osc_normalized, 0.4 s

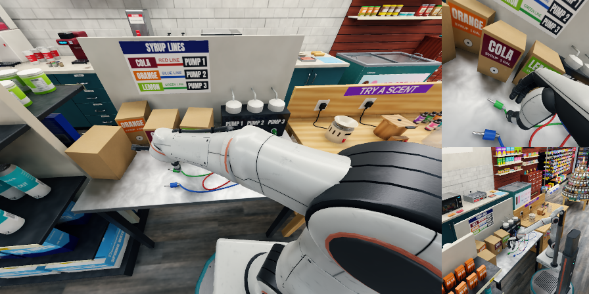R 448 375 83, 1 13 -99, 100 -5 0, 31, tips 21 41 177, 34 93 178, 8 93 178, -14 57 94, -30 55 85. Base. Camera 22 162 622, 71 4 -70, 6 -100 0

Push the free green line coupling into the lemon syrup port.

[0.041, 0.108, -0.166, -0.003, 0.001, -0.025, 0.55, 0.000, 0.000, 0.000, 0.000, 0.000, 0.000, 0.000, 0.000, 0.000, 0.000, 0.000, 0.000, 0.000, 0.000, 0.000, 0.000, 0.000, 0.000]
